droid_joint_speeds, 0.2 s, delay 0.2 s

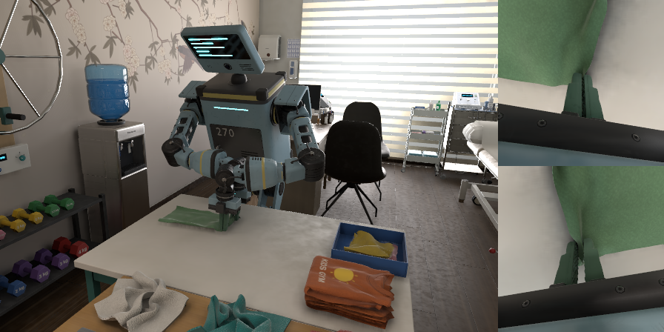R joints 77 -9 -92 84 56 -92 88, 333 131 814, 6 -4 -100, 10 -99 4, 10. L joints 78 36 -82 101 66 -83 -108, 438 145 816, -2 -5 -100, -12 99 -5, 2. Torso joints 468. Base. Camera 1487 793 1420, -85 -44 -28, -47 88 2

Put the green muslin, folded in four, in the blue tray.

[0.06, 0.03, 0.07, 0.11, 0.06, -0.10, 0.03, 1.00, 0.06, 0.00, 0.04, 0.07, 0.06, -0.09, 0.05, 1.00, 0.001, 0.000, 0.000, 0.00]
